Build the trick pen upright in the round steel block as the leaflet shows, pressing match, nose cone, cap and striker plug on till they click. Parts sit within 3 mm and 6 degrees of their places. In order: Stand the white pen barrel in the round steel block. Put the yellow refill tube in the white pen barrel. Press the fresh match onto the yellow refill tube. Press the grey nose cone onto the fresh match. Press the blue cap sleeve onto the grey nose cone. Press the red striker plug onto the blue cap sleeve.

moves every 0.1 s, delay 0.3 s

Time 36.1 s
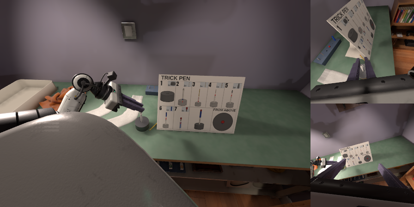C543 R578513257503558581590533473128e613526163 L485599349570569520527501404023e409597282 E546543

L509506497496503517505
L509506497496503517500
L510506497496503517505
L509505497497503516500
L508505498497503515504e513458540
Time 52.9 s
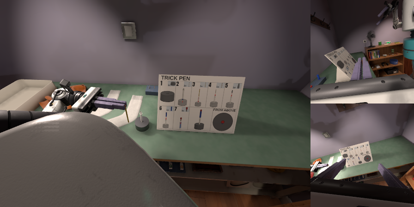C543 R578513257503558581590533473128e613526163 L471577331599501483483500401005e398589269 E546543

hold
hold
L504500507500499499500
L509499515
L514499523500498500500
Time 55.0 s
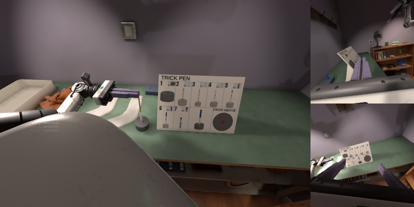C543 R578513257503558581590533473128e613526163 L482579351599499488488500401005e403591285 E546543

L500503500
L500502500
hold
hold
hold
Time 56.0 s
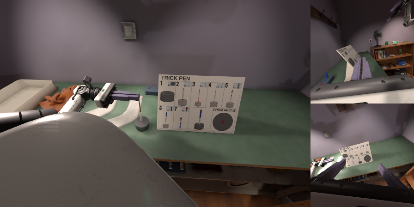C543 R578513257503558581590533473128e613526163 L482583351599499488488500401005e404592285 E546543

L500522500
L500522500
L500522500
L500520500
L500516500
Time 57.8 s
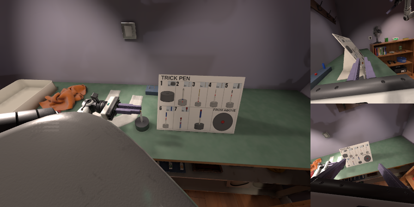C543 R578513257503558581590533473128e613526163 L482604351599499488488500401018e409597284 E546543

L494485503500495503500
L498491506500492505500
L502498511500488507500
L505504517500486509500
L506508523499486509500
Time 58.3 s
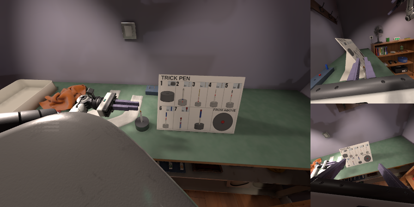C543 R578513257503558581590533473128e613526163 L480597351600502492492500400018e405594282 E546543

L508512528499486509500
L509516533499485510500e495495505
L510518538498485510500
L511520542497486510500
L512522545496486510500
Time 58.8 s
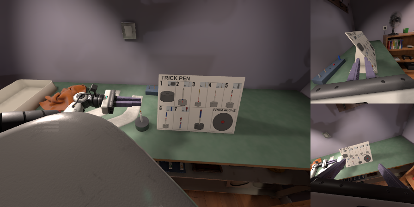C543 R578513257503558581590533473128e613526163 L483600362597518516516499401018e403593277 E546543

L511523547496486510500
L511522549496486510500
L510520549495486510500
L508516548494486510500e508483542
L506512546494486510500e513484541
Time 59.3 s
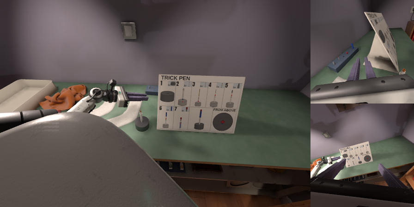C543 R578513257503558581590533473128e613526163 L489611385585537538542499409018e402589290 E546543

L504506542493485509500e516484538
L501500537493485509500e518486533
L498493530493487508500
L495489522494489507500
L495489513496492505500
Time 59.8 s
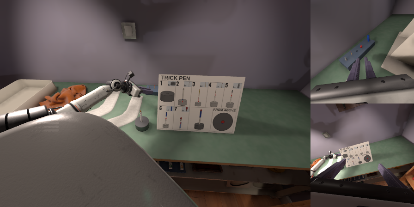C543 R578513257503558581590533473128e613526163 L494618410565555553563499423018e408580312 E546543

L496490507497494503500
L498494503
hold
hold
hold
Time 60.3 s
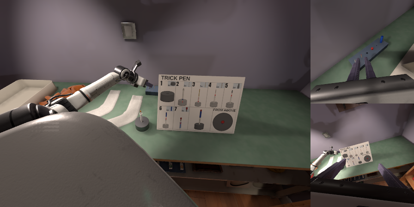C543 R578513257503558581590533473128e613526163 L492613421548566557576500436018e414576322 E546543

hold
L504506505
L509512511
L512517516
L513518517
L512516514
L510512511
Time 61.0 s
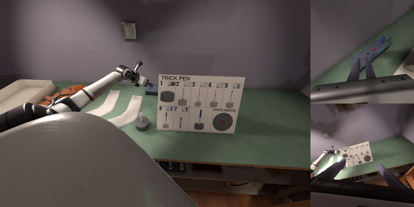C543 R578513257503558581590533473128e613526163 L494615423548567557577500436018e418576324 E546543

L508510510
L507509508
L504505505
hold
hold
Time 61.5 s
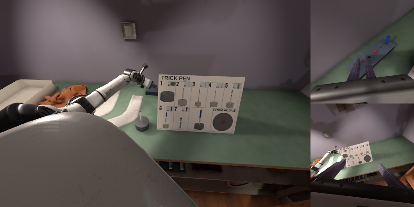C543 R578513257503558581590533473128e613526163 L500623431548567557577500436018e429580328 E546543

hold
L500500500500500500482
hold
L499500500
hold
hold
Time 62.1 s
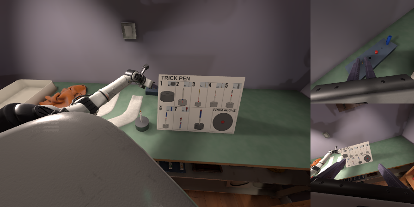C543 R578513257503558581590533473128e613526163 L501625432548567557577500436018e431580328 E546543

hold
L500497500
L500494500
L500491500
L500488500
L500487500
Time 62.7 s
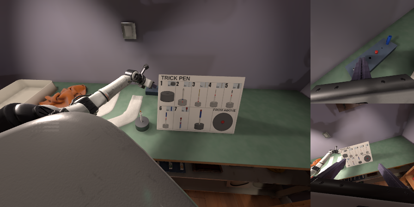C543 R578513257503558581590533473128e613526163 L501624432548567557577500436002e430580328 E546543

L499486498
L495485488500504500500
L490484475500510500500
L485480464500514500500e462487487
L483478456499517500500e459485483
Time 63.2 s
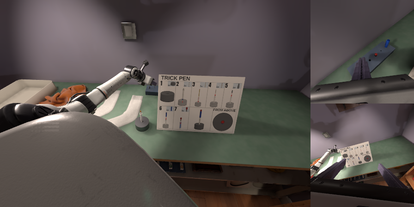C543 R578513257503558581590533473128e613526163 L501618432548567557577500436002e429578329 E546543

L483478451499517500500e461486479
L484480449499517500500e468494475
L484482448499516500500
L483484448499514500500
L482485447500513500500
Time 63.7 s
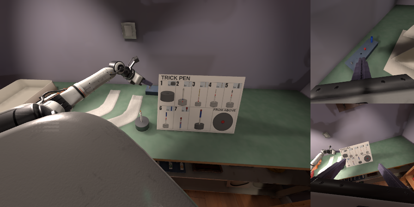C543 R578513257503558581590533473128e613526163 L493607412560567544559500419002e409571321 E546543

L481486447500511500500
L480488448499509500500
L480489448499508500500
L479490448499507500500
L478491450499505500500
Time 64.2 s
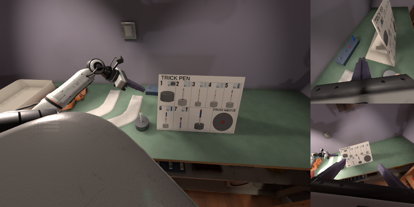C543 R578513257503558581590533473128e613526163 L483598383569566529538501407002e398576303 E546543

L478492454499504500500
L480493460
L484495470
L489497480
L494499490
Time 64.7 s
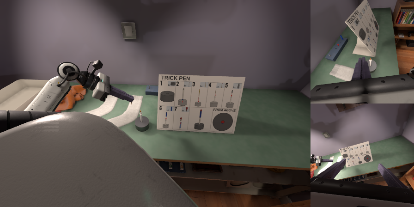C543 R578513257503558581590533473128e613526163 L471592356571567521528501404002e394582282 E546543

hold
L500500500
hold
L501500501
L506501502
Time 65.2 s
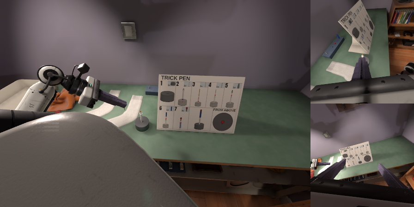C543 R578513257503558581590533473128e613526163 L466591346572567520527500404002e393583272 E546543

L513502504
L522504506
L528505507
L530505508
L528506508
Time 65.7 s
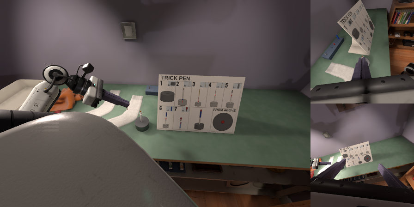C543 R578513257503558581590533473128e613526163 L470591348572567520527500404002e393583274 E546543

L519507505
L508509502
L502506501
hold
L500500500
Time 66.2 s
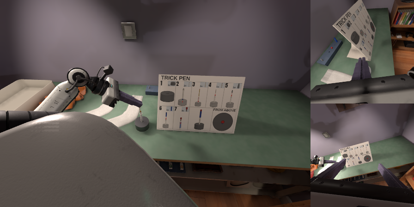C543 R578513257503558581590533473128e612526163 L483595351571567520527500404002e395583283 E546543

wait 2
L500502500
L500503500
L500503500
L500503500
L500504500
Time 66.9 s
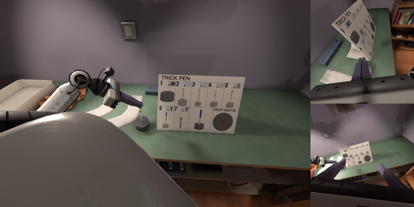C543 R578513257503558581590533473128e613526163 L484596351572567520527500404002e395583283 E546543

L499504500
hold
L500504500
L500504500
hold
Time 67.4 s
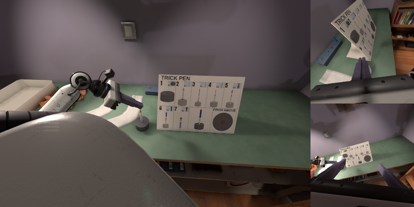C543 R578513257503558581590533473128e613526163 L484598351572566520527500404002e395584282 E546543

hold
L500501500
L500498500
L500497500
hold
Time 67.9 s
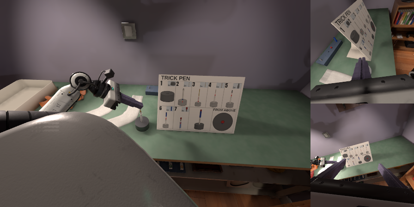C543 R578513257503558581590533473128e613526163 L484598351572566520527500404002e395584282 E546543

L499501500
L499503500
L500504500
L500504500
L500505500
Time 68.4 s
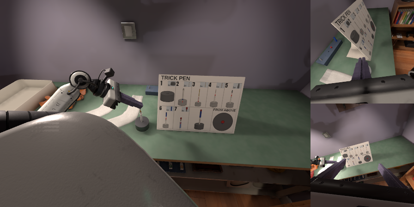C543 R578513257503558581590533473128e613526163 L483597351572567520527500404002e395584283 E546543

hold
hold
L499501500
L500498500
L501497500
L501498500
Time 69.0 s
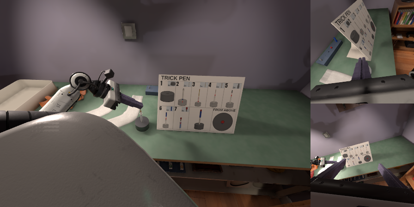C543 R578513257503558581590533473128e613526163 L484598351572566521527500404002e395584282 E546543

L501501500
L500503500
L500504500
L500505500
hold
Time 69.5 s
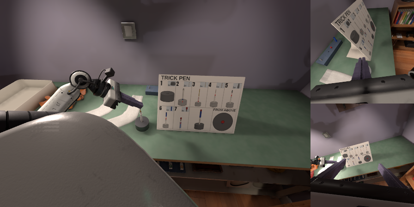C543 R578513257503558581590533473128e613526163 L484597351572567520527500404002e395584283 E546543

hold
hold
L500501500
L500498499
L500497500
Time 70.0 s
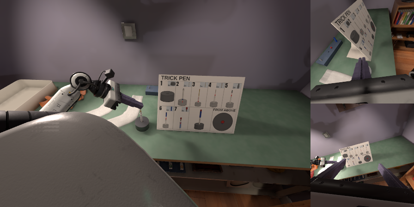C543 R578513257503558581590533473128e613526163 L484598351572566520527500404002e395584282 E546543

L499498499
L499501500
L500503500
L500504500
L500505500
